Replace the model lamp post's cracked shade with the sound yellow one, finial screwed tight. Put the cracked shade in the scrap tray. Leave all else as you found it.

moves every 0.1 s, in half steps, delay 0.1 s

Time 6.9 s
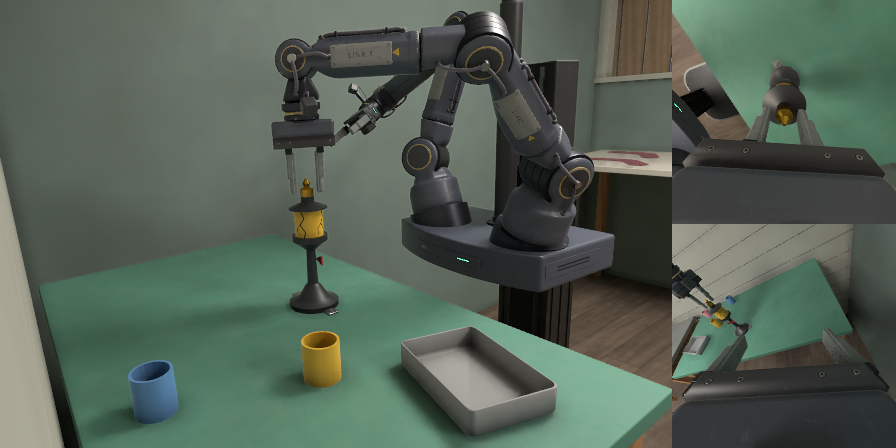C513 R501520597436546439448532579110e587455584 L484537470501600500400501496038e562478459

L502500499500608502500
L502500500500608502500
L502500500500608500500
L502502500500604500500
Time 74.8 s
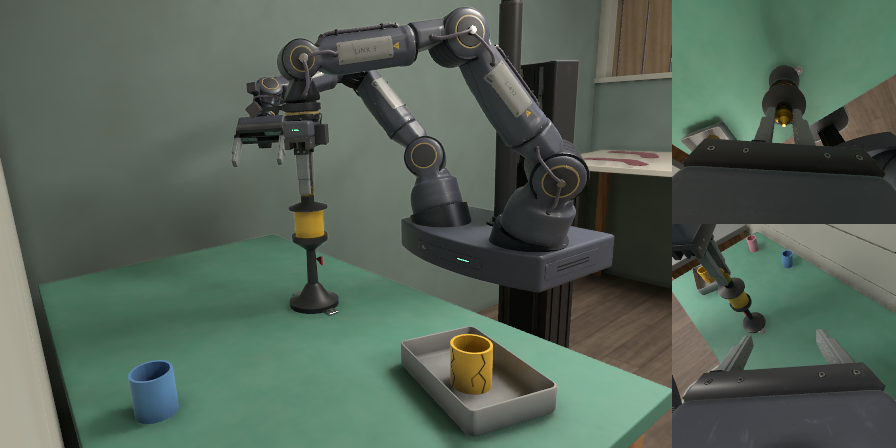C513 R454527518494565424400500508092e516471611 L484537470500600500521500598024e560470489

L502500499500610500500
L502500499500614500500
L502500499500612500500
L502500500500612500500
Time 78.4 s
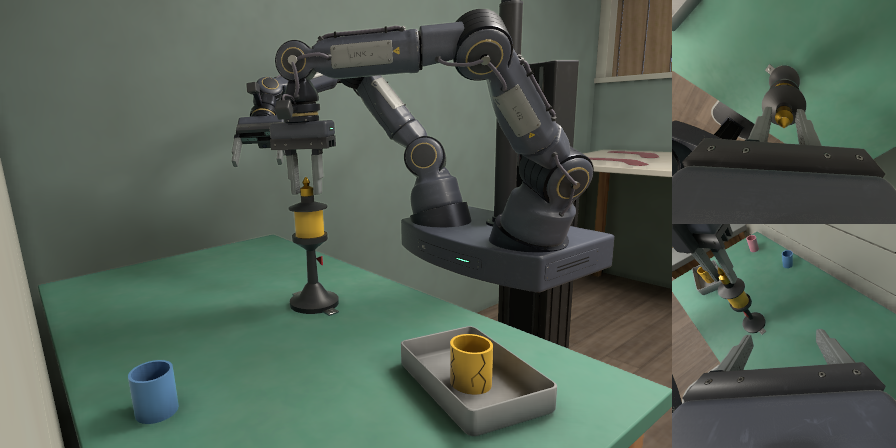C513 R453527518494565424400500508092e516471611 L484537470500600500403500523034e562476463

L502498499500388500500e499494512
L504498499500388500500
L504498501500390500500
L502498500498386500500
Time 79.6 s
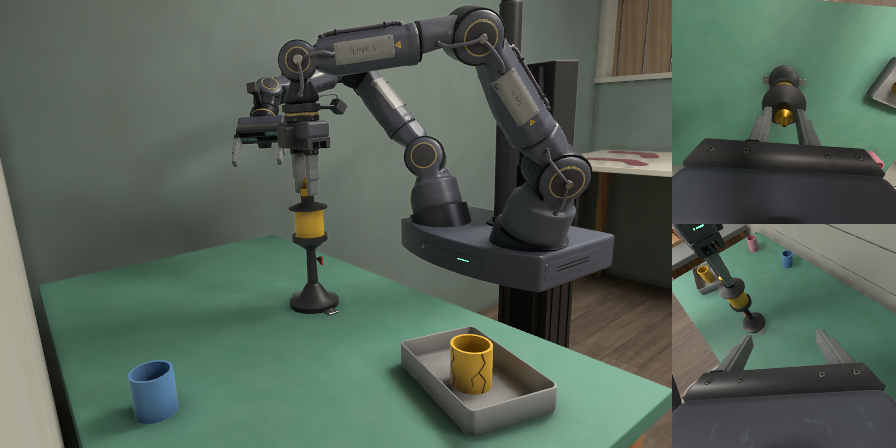C513 R453527518494565424400500508092e516471611 L484537470500600500564500423034e562470475

L502498499500388500500
L502498499500388500500
L504498499500386500500
L504498501500386502500
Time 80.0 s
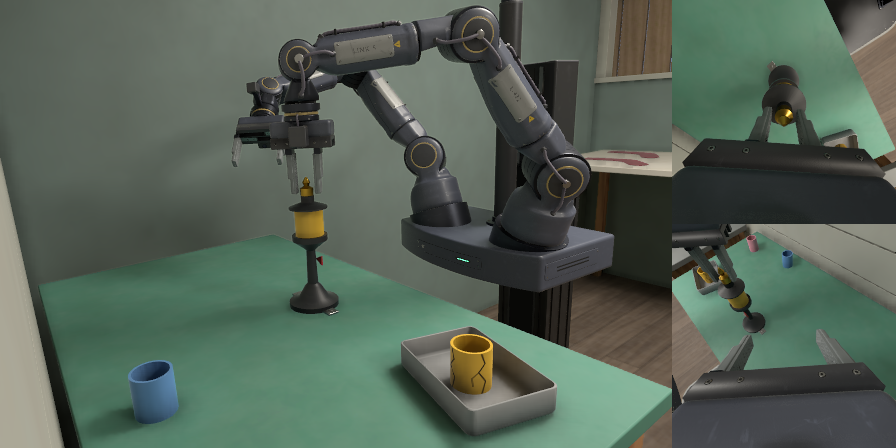C513 R453527518494565424400500508092e516471611 L484537470500600500600500495034e561470480

L502498500500390502500
L502498499500386500500
L502498499500390500500
L502500499500388500500
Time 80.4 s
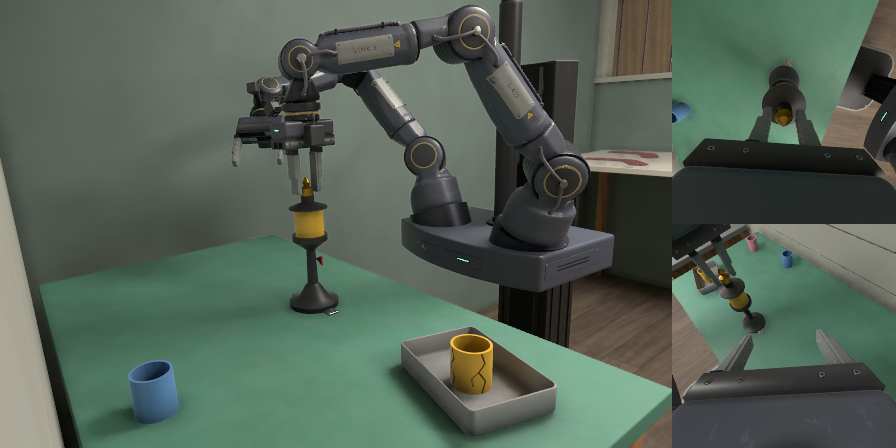C513 R454527518494565424400500508092e516471611 L484537470500600500570500571034e561469486

L502500500500392500485
L502498500500426500500
L504498499500458502500
L504498499500484502500
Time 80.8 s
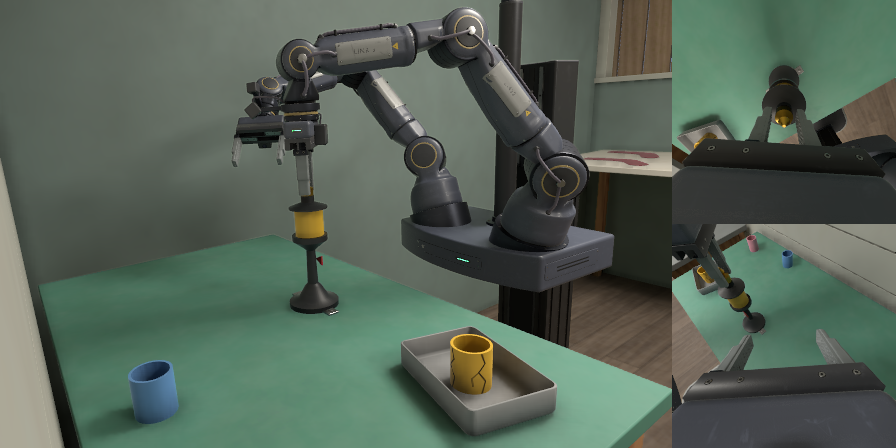C513 R453527518494565424400500508092e516471611 L484537470500600500505500600034e559470490

L504498499500496500500
hold
hold
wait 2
L502498499500510500500
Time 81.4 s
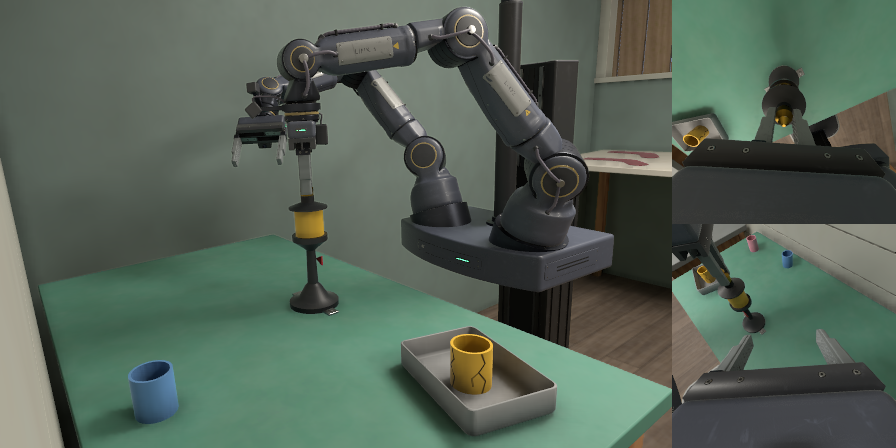C513 R453527518494565424400500508092e516471611 L484537470500600500498500600023e560470491

L502498499500526500500
L502498499500560500500
L502498499500592500500
L502498499500606500500
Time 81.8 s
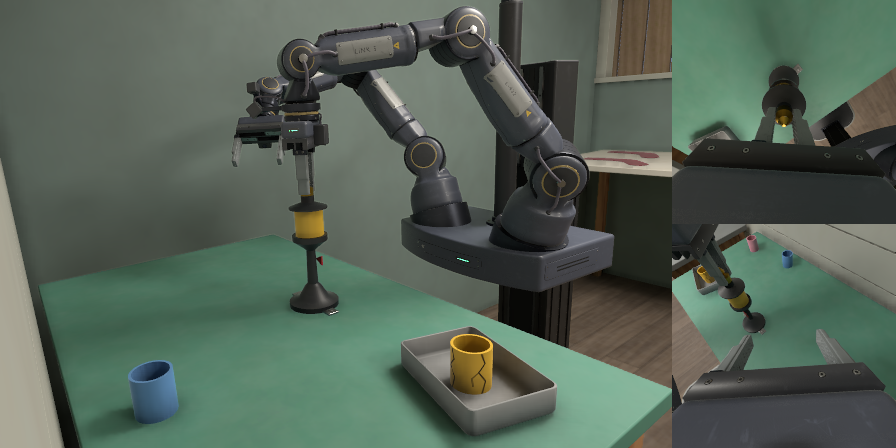C513 R454527518494565424400500508092e516471611 L484537470500600500530500596023e560469489

L502498499500612500500
L502498499500612500500
L502498499500612500500
L502498499500612500500
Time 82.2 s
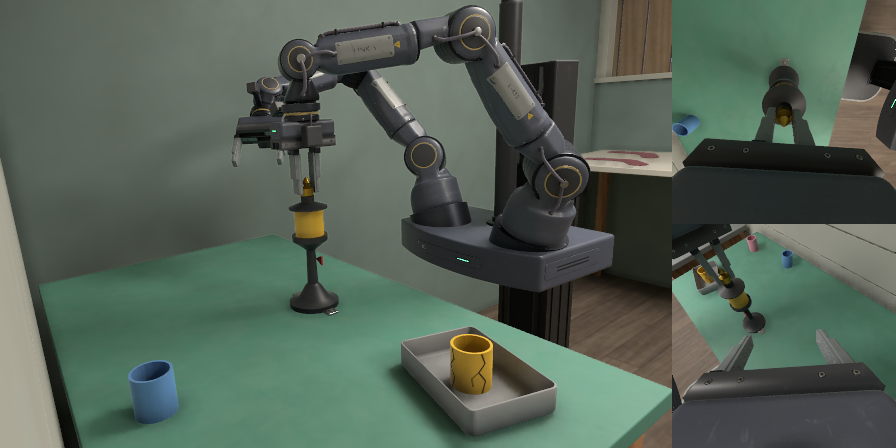C513 R454527518494565424400500508092e516471611 L484537470500600500590500543023e561469484

L502498499500614500500
L502498499500614500500
L502498499500614500500
L502498499500612500500
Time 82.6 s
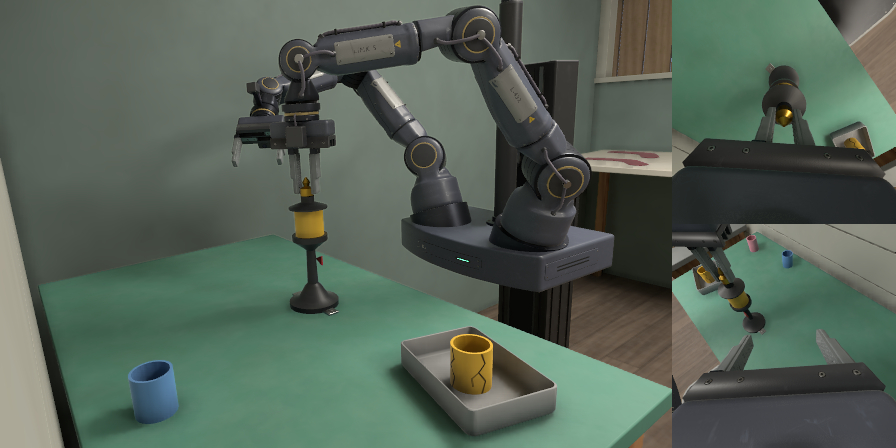C513 R454527518494565424400500508092e516471611 L484537470500600500593500462023e562470479

L502498499500614500500
L502498499500614500500
L502500499500610500500
L502500499500612500500
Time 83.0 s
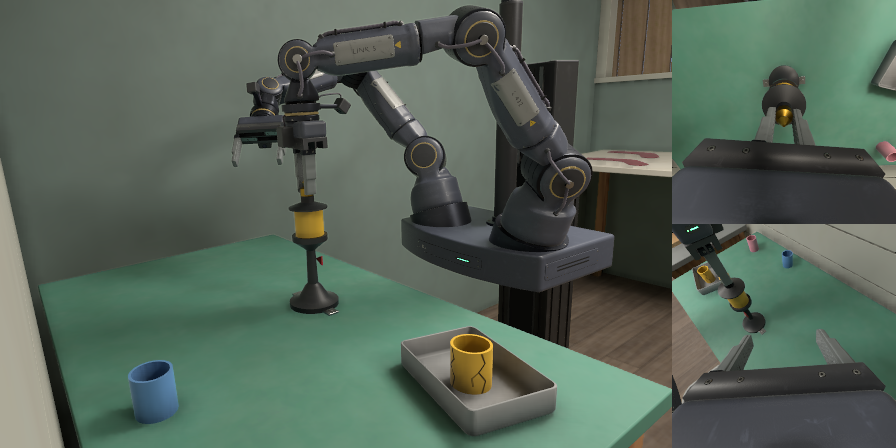C513 R453527518494565424400500508092e516471611 L484537470500600500534500406023e562471474

L502500499500612500500
L502500499500614500500
L502500499500612500500
L502500499500614500500
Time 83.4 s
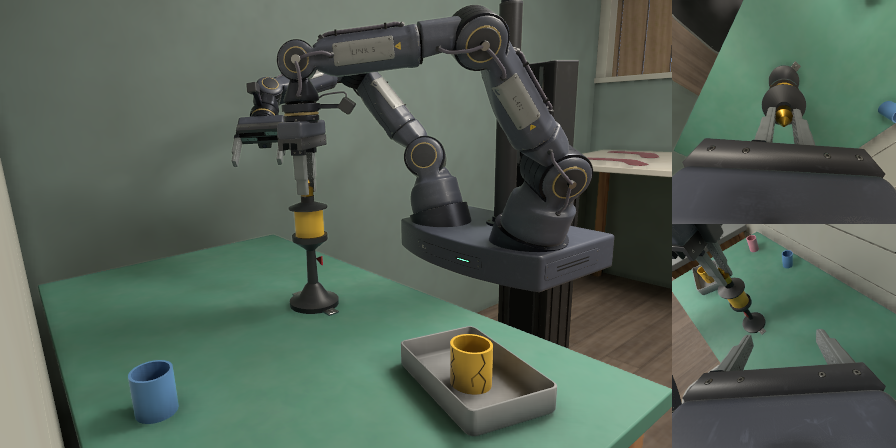C513 R453527518494565424400500508092e516471611 L484537470500600500454500411023e563472469

L502500499500612500500
L502500499500612500500
L502500499500612500500
L502500499500612500500
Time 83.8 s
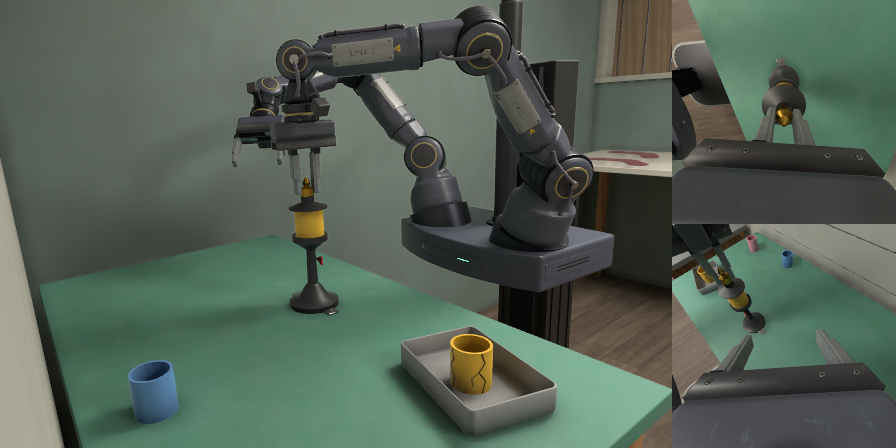C513 R453527518494565424400500508092e516471611 L484537470500600500403500474023e562474465

L502500499500612500500
L502500499500612500500
L502500499500612500500
L502500499500612500500
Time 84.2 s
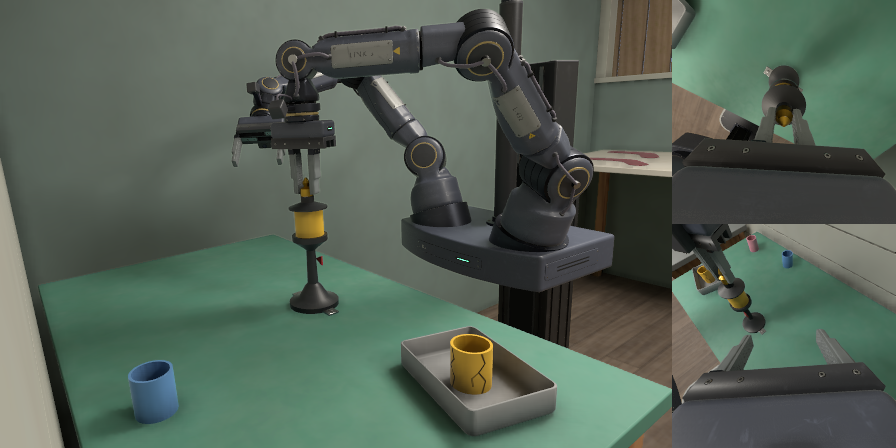C513 R453527518494565424400500508092e516471611 L484537470500600500416500554023e562476461

L502500499500608500500
L502500499500578500500
L502500499500538500511
L502500499500506500500
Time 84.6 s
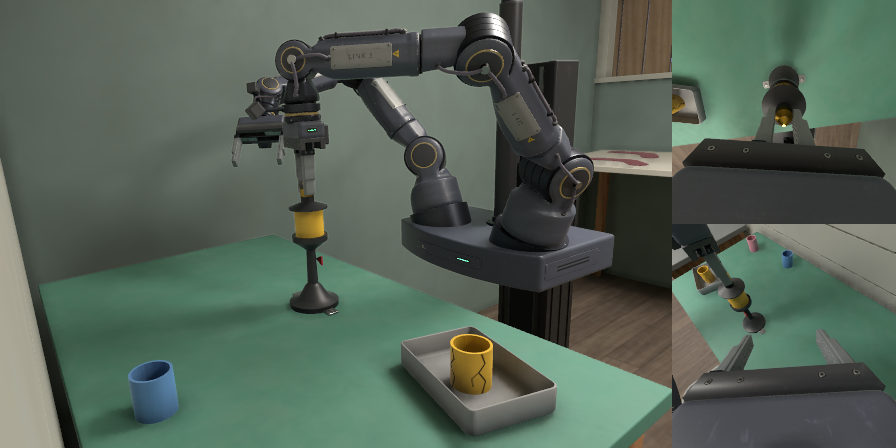C513 R454527518494565424400500508092e516471611 L484537470500600500467500594023e562479458

L502500499500480500500
L504500501500440500500
L503498503500408500500
L504498501500392500500
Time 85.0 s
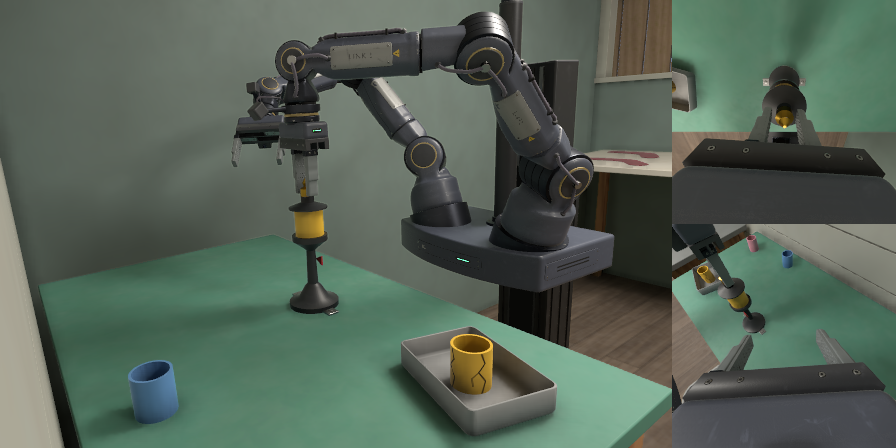C513 R453527518494565424400500508092e516471611 L484537470500600500442500582034e562478459

L502498500500388500500
L502498500500386500500e499494512
L502498500500388500500
L504498499500386500500
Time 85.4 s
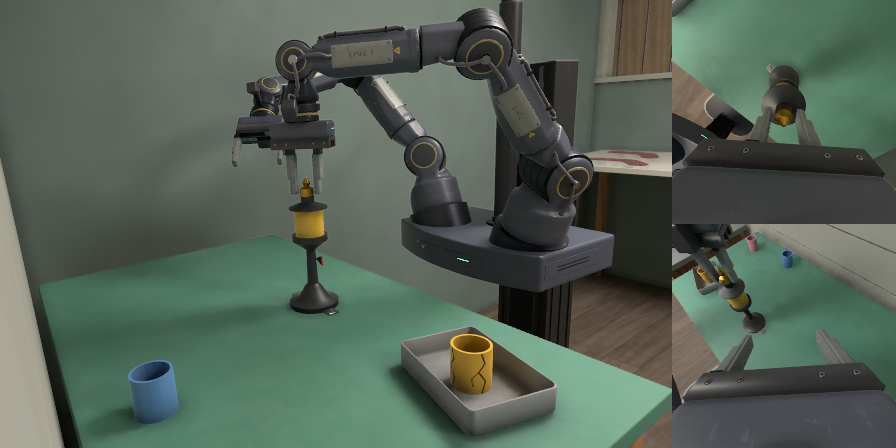C513 R453526518494565424400500508092e516471611 L484537470500600500401500513034e562476462

L504498499500386500500
L502498500500390500500
L502500500500390500500
L502500499500390500500
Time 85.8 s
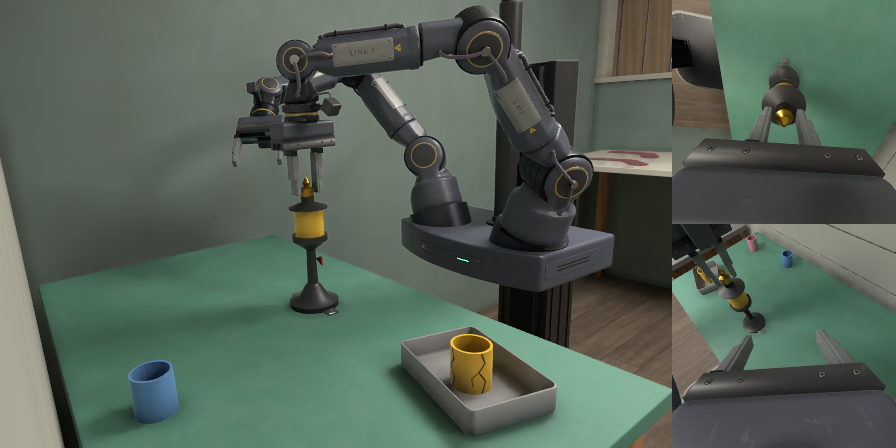C513 R454527518494565424400500508092e516471611 L484537470500600500424500435034e563474466

L504498499500388500500
L502498500500388500500
L502498500500390500500
L502498500500390500500
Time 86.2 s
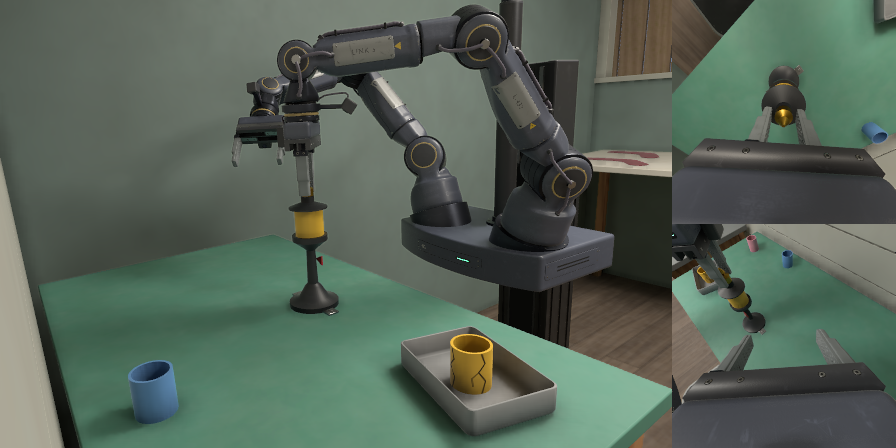C513 R454527518494565424400500508092e516471611 L484537470500600500497500400034e563472470

L504498499500386500500
L504500499500388500500
L502500499500388500500
L502498500500390500500
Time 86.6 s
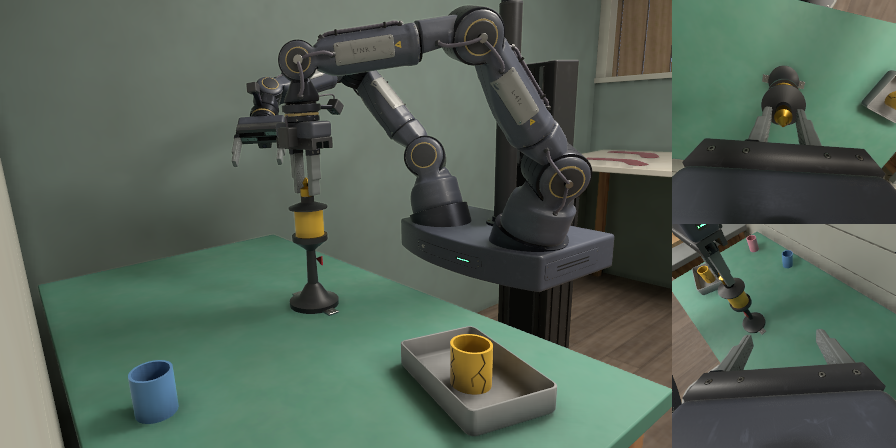C513 R454527518494565424400500508092e516471611 L484537470500600500572500431034e562470475

L502498500500388500500
L502498499500386500500
L502498499500388502500
L502498500500386502500
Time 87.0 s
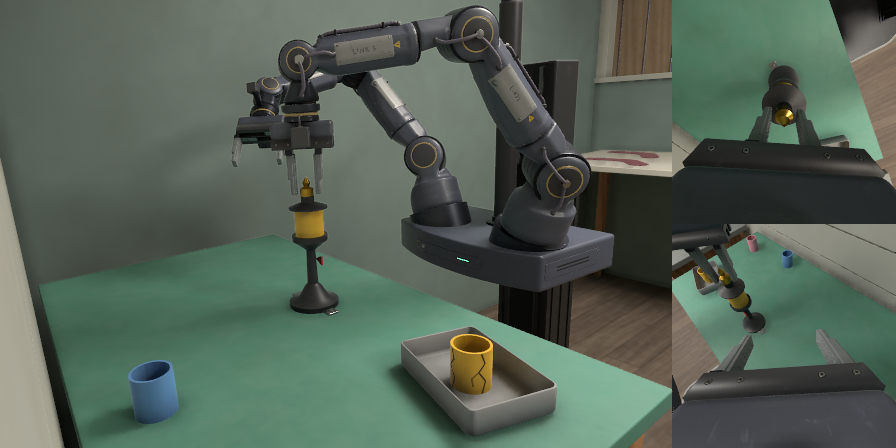C513 R453527518494565424400500508092e516471611 L484537470500600500600500506034e561470480

L504498501500388500500
L502500499500390500500
L502500499500390500500
L504500499500388500500
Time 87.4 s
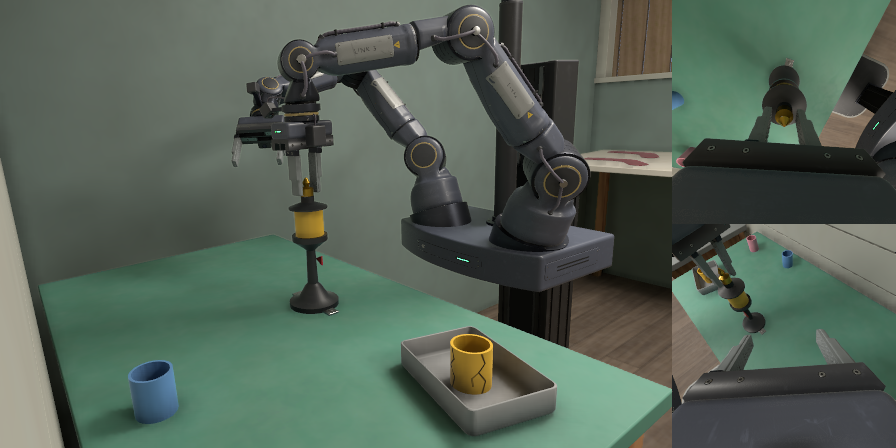C513 R453527518494565424400500508092e516471611 L484537470500600500562500578034e561469485

L504498501500394500485
L502498500500426500500
L502498499500460500500
L502498499500484500500
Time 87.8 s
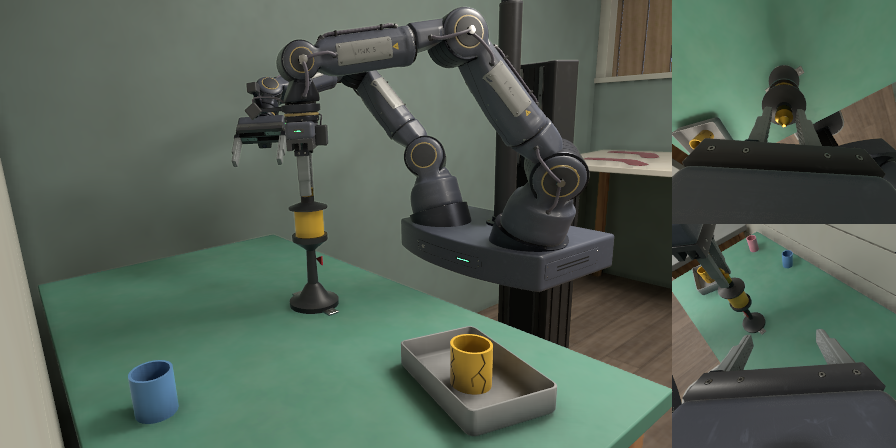C513 R453527518494565424400500508092e516471611 L484537470500600500502500600033e560470490

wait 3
L502498499500500502495
hold
hold
L502498499500510500490
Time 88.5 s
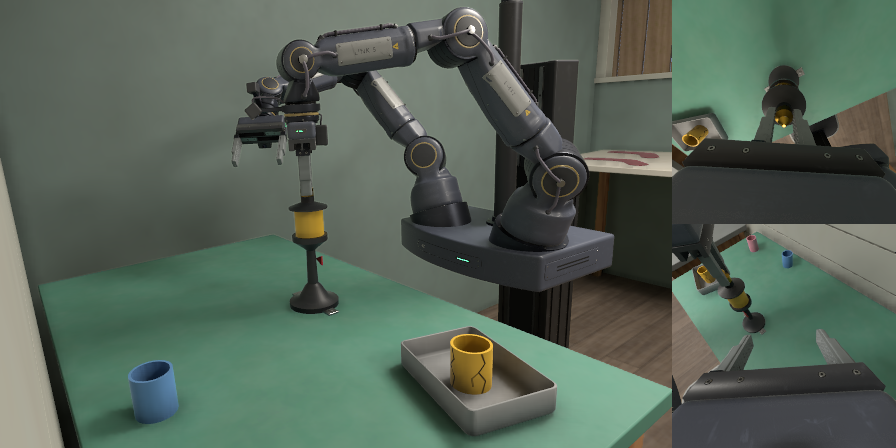C513 R453527518494565424400500508092e516471611 L484537470500600500498500600024e559470491

L502498499500526500500
L502498499500556500500
L502498499500584500500
L502498499500598502500
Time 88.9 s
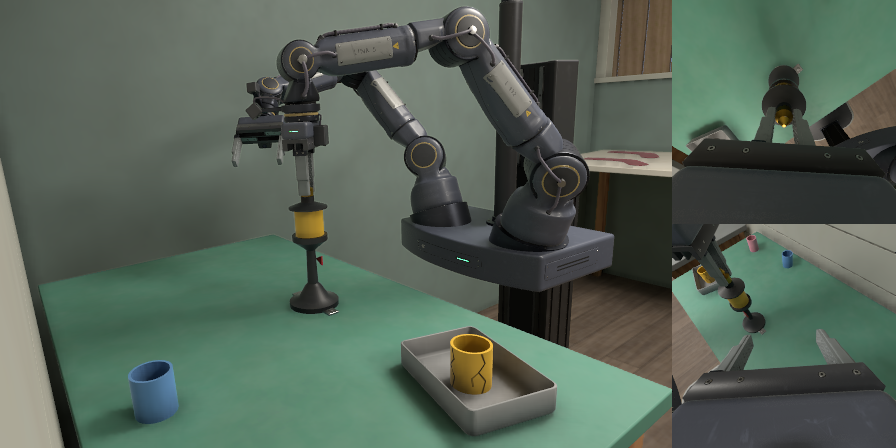C513 R454527518494565424400500508092e516471611 L484537470500600500527500596024e560470489

L502498499500602502500
L502498499500600500500
L502498499500604500500
L502498499500602502500
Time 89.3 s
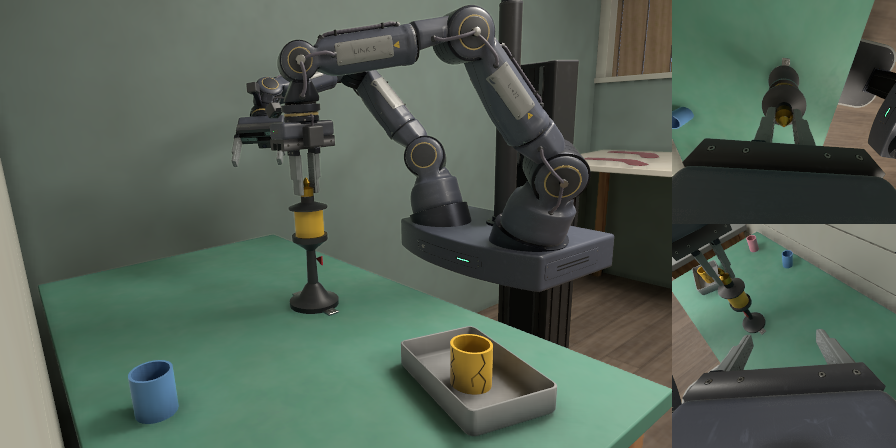C513 R454527518494565424400500508092e516471611 L484537470500600500585500552024e561469484

L502498499500602500500
L502498499500600500500
L502498499500600500500
L502498499502602500500
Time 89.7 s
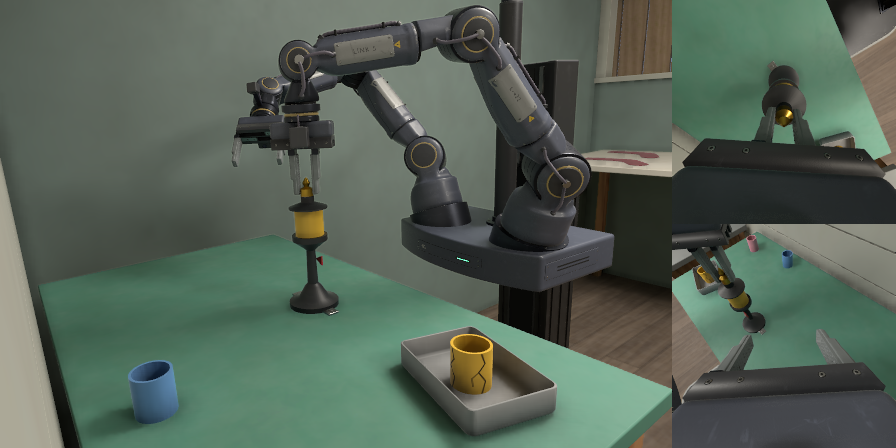C513 R454527518494565424400500508092e516471611 L484537470500600500598500479024e562470480

L502498499502602500500
L502498499500602500500
L502498499500602500500
L502498499500602500500
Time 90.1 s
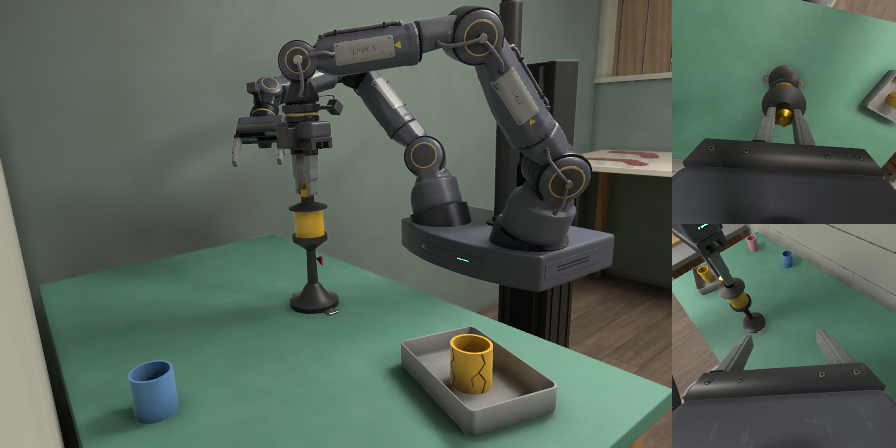C513 R453527518494565424400500508092e516471611 L484537470500600500557500418024e562470475

L502498499500598500500
L502498499500580500500
L502498499500560500500
L502498499500550500500
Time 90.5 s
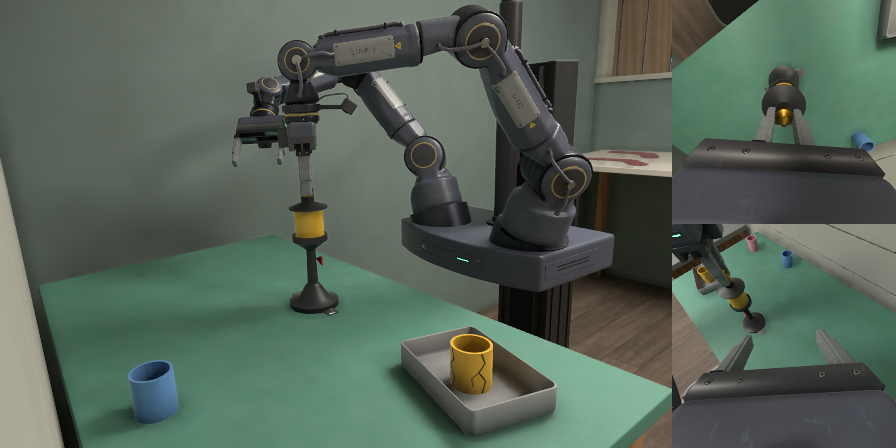C513 R453527518494565424400500508092e516471611 L484537470500600500496500400024e563471471

L502498499500548500500
L502498499500548500500
L502498499500550500500
L502498499500548500500
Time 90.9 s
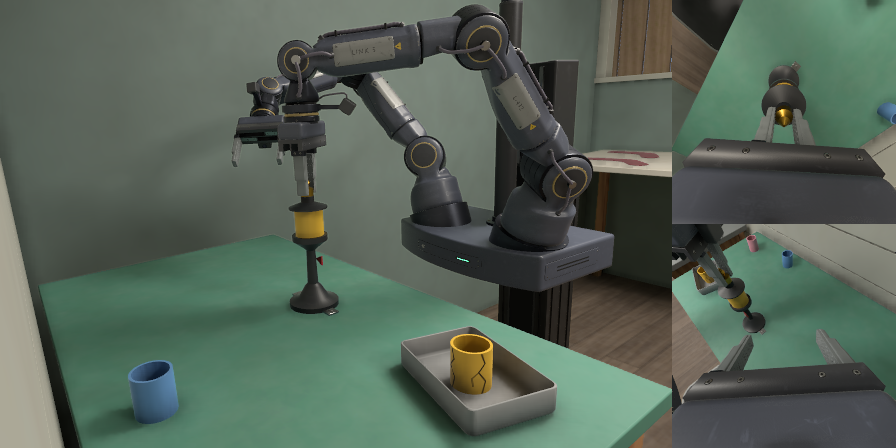C513 R453527518494565424400500508092e516471611 L484537470500600500461500408024e563472469

L502498499500548500500
L502498499500548500500
L502498499500548500500
L502498499500548500500
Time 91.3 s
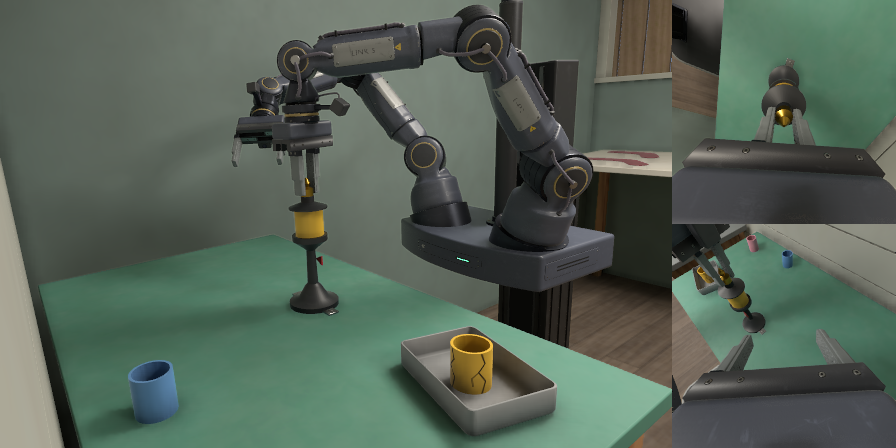C513 R453527518494565424400500508092e516471611 L484537470500600500430500428024e563473467

L502498499500548500500
L502498499500548500500
L502498499500550500500
L502498499500550500500
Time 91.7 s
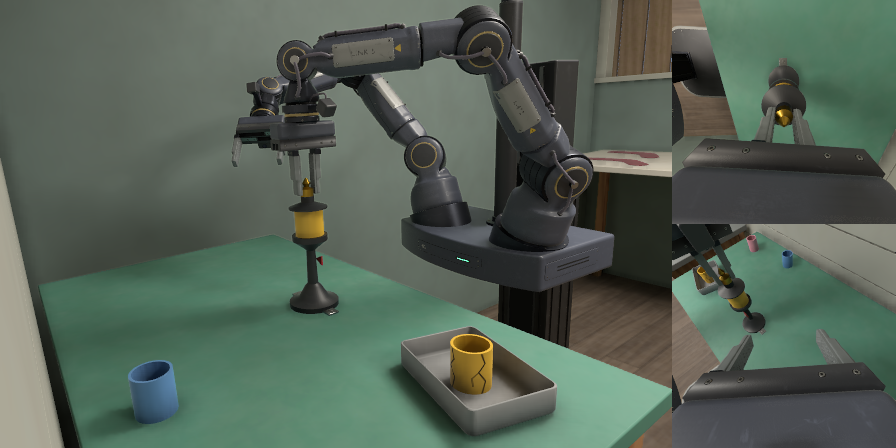C513 R454527518494565424400500508092e516471611 L484537470500600500410500457024e563474466

L502498499500548500500
L502498499500548500500
L502498499500548500500
L502498499500548500500
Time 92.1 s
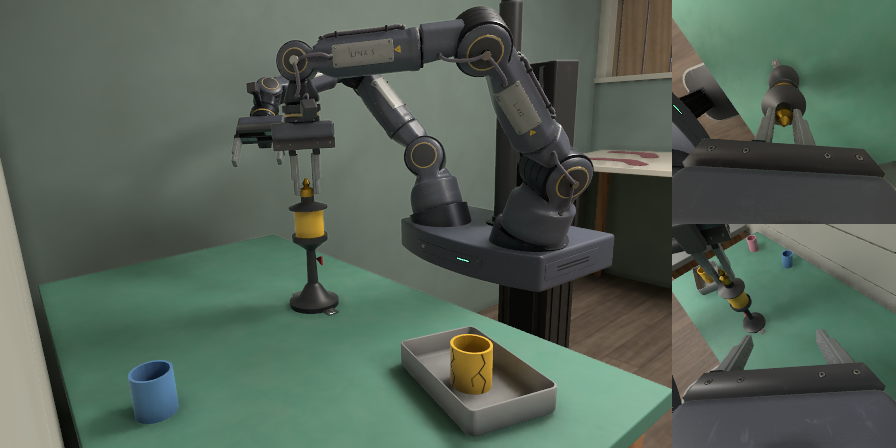C513 R453527518494565424400500508092e516471611 L484537470500600500400500492024e563475464

L502498499500548500500
L502498499500548500500
L502498499500548500500
L502498499500548500500
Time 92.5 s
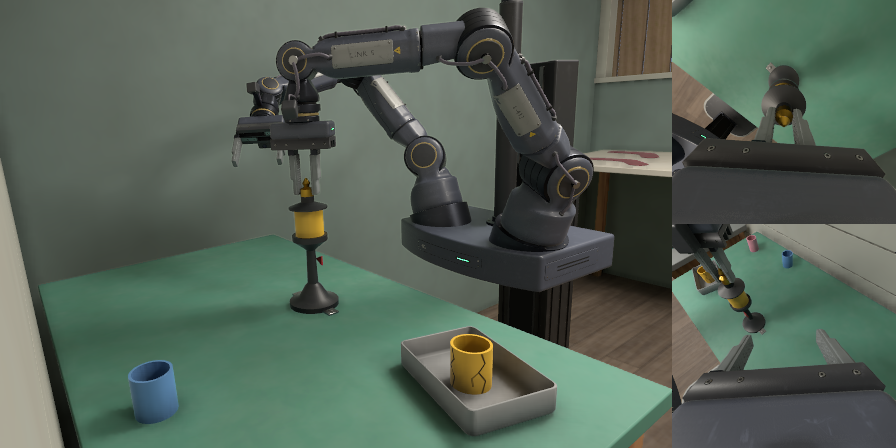C513 R454527518494565424400500508092e516471611 L484537470500600500404500528024e562476462

L502498499500550500500
L502498499500550500500
L502498499500548500500
L502498499500488500500
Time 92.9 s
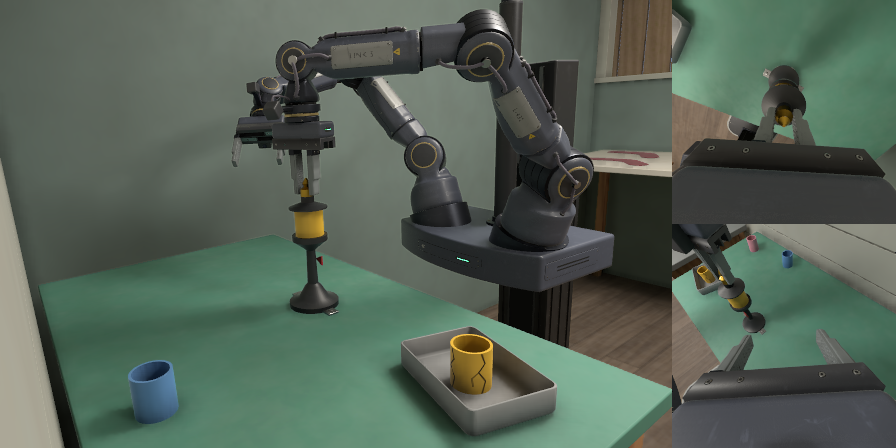C513 R453527518494565424400500508092e516471611 L484537470500600500419500559024e562477460

hold
hold
hold
hold
L502498499500506500500
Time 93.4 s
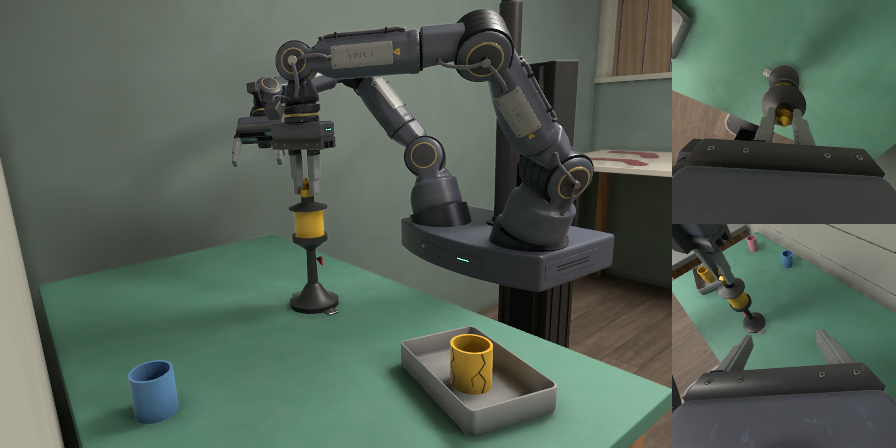C513 R453527518494565424400500508092e516471611 L484537470500600500415500553024e562477461

L502498499500516500500
L502498499500526500500
L502498499500528502500
L502498499500530502500
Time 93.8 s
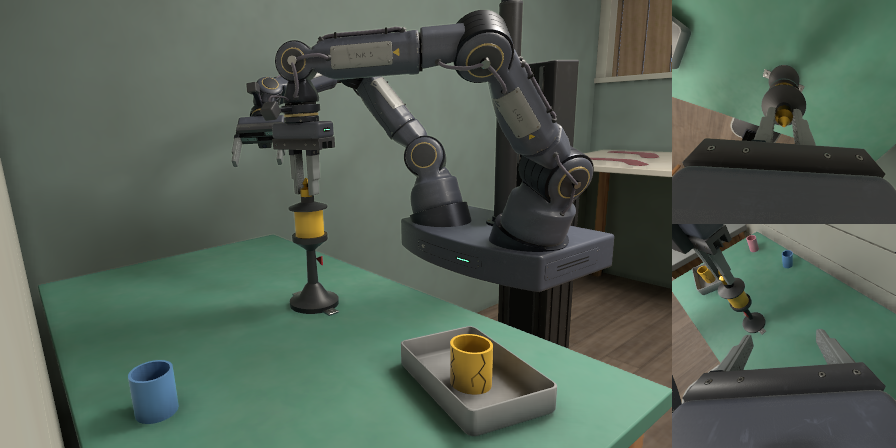C513 R453527518494565424400500508092e516471611 L484537470500600500421500562024e562477460

L502498499500528500500
L502498499500520500500
hold
L504498501500508502500
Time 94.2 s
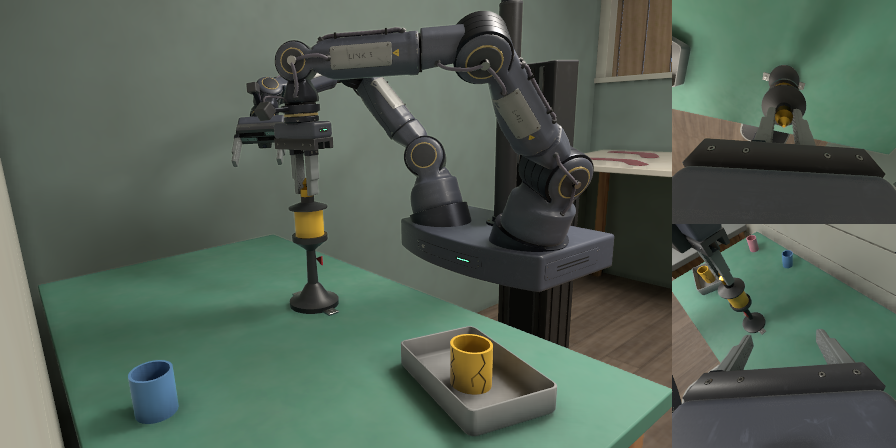C513 R453527518494565424400500508092e516471611 L484537470500600500430500571024e562477460

hold
hold
L504498501500506500521
hold
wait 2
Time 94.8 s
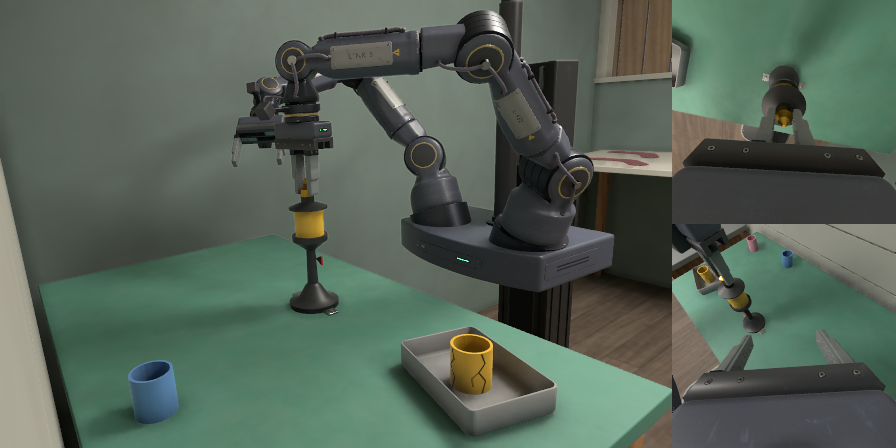C513 R453527518494565424400500508092e516471611 L484537470500600500430500572024e562477460

L502500499
hold
L502496499
L502484500
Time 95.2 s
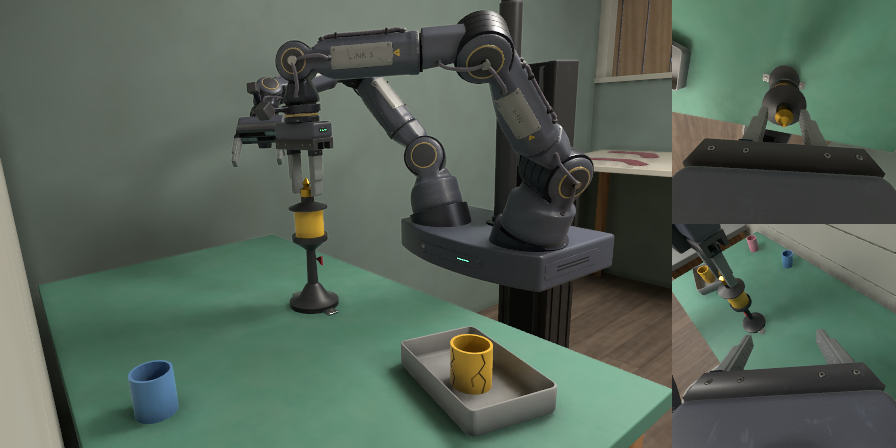C513 R454527518494565424400500508092e516471611 L484537470500600500432500573045e562477460

L504470501
L508450502499500504500
L514434501498500508500
L534440506498500518500
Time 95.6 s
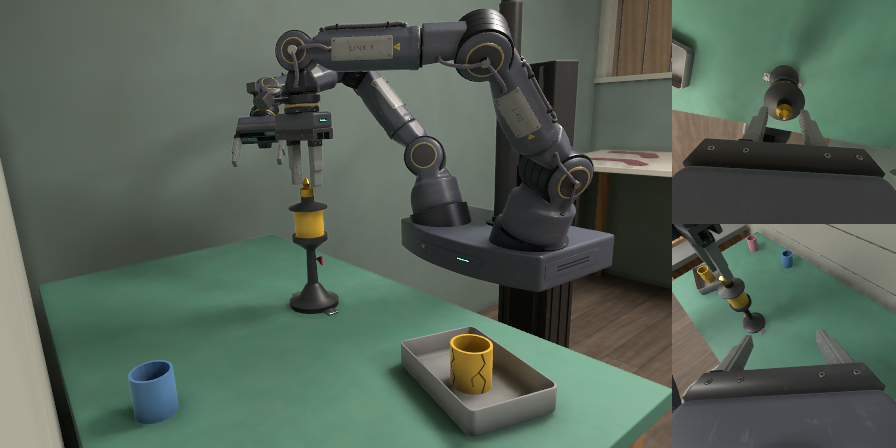C513 R453527518494565424400500508092e516471611 L484531470499600500432500573045e563476461

L551454508495500530500
L564466509494500534500
L563472511494500534500
L549480510496500526500
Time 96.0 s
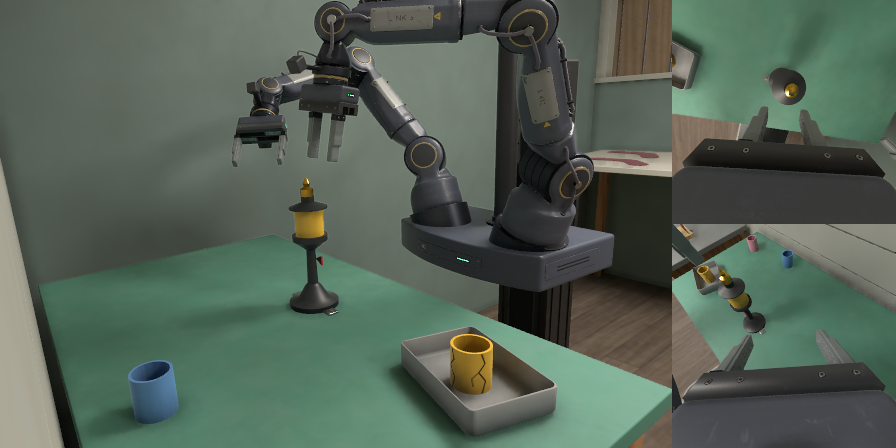C513 R454526518495565424400500508092e516471611 L494521471480598496433489573045e583465459

L535486507496500517500
L517494504498500508500
hold
L502500500
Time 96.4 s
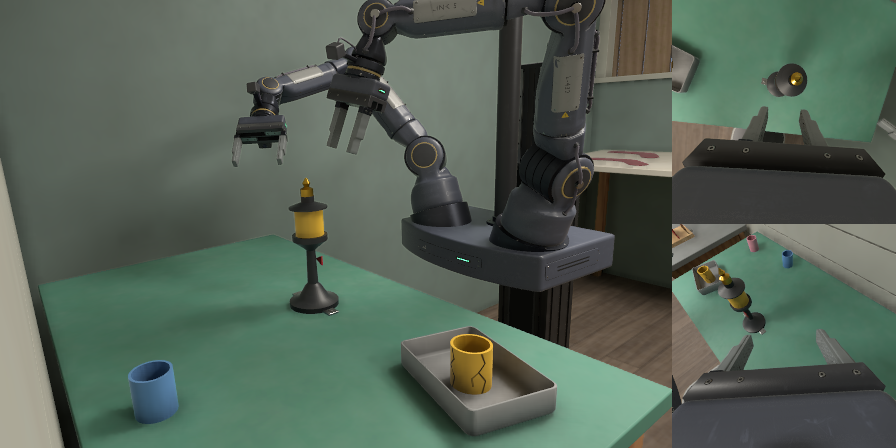C513 R454527518494565424400500508092e516471611 L501518473466594493435482574045e598460461

hold
hold
hold
hold
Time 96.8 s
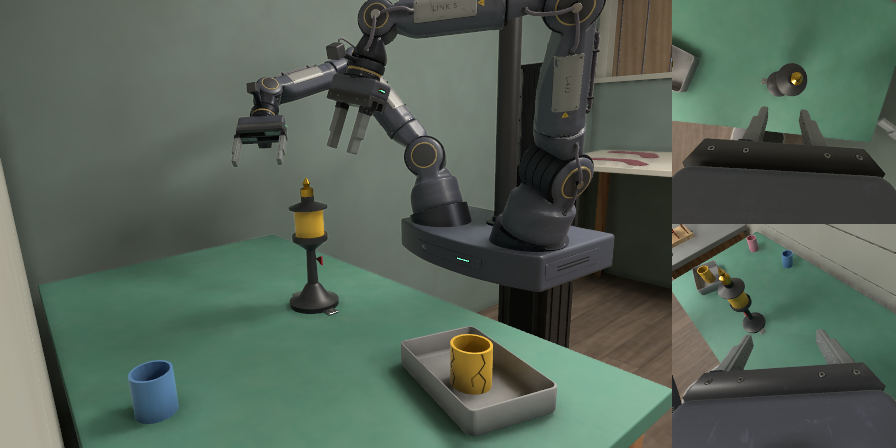C513 R454527518494565424400500508092e516471611 L501518473467594494435482574045e598460461

hold
hold
hold
hold
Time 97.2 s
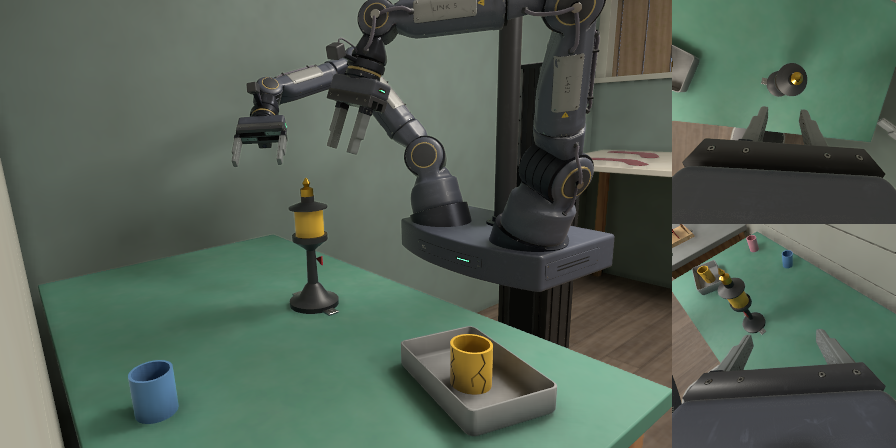C513 R454527518494565424400500508092e516471611 L501518473467594494435482574045e598460461

hold
hold
hold
hold
